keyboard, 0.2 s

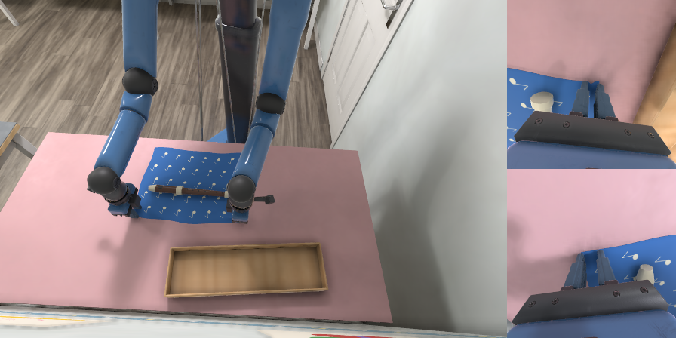R -379 831 309, 0 100 -1, 7 1 100, 23. L -10 831 292, 0 100 0, -7 0 -100, 15. Camera 1624, 3 86 51, 100 -4 0

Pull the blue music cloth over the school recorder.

R> d1 w6 x6 L> w6 x6
